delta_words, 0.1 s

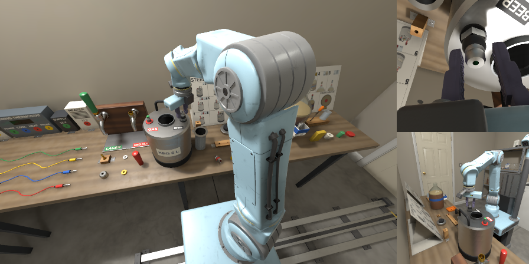R -58 367 463, 0 100 0, -69 0 -73, 29. Camera 633, 0 73 68, 100 0 0

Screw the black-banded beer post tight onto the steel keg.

R left 5 away 4 ccw 25
